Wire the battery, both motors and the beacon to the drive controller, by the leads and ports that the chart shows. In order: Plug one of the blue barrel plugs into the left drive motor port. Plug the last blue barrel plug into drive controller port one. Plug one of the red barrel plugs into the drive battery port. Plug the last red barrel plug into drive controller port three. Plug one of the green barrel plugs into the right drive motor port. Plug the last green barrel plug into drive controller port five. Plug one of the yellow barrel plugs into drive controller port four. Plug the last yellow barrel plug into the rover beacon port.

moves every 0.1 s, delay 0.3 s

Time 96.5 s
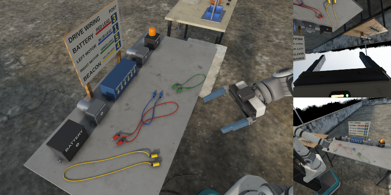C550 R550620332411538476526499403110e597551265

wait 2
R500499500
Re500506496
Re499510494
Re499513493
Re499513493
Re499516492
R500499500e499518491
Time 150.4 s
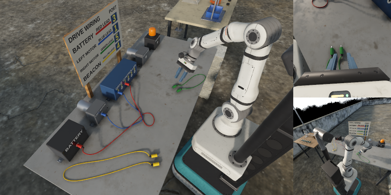C550 R545701453460587470441500580030e606594406

hold
R499501499
R499501499500500501500
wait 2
R497508497
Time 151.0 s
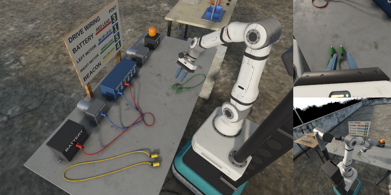C550 R545701453460587470441500581030e606594406

R493516494
R491522493
R491521493
R492517494
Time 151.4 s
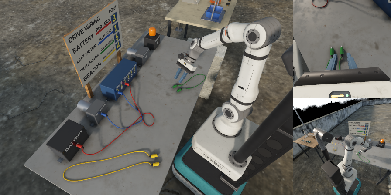C550 R544703452460587470441500581030e606594406

R494512496
R497507498
hold
hold
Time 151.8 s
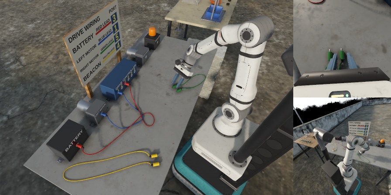C550 R541711449460587470441500580030e602595411

hold
R500499500500500499470
hold
hold
hold
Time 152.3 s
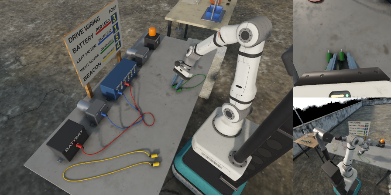C550 R540712449460587470441500581030e601596412

hold
hold
R500494500
R500482501501502500500
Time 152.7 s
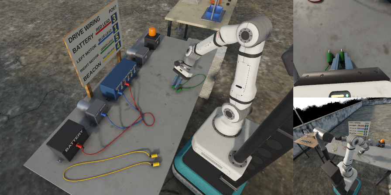C550 R540712449460587470441500581014e601596411

R498471505502507499500
R495466512504513497500
R490470522506517496500
R487476531507518496500
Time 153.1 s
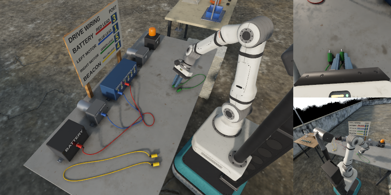C550 R540709449460587471441500581013e602595409

R484483537507519497500
R482489541506520498500
R480493542505521499500
R479496544503521500500
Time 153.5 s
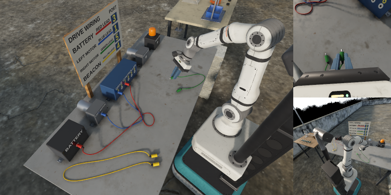C550 R537697457460590486459496591013e607594402

R479498545502520501500
R478501545500520503500
R477503544498520504500
R476504543496520505500
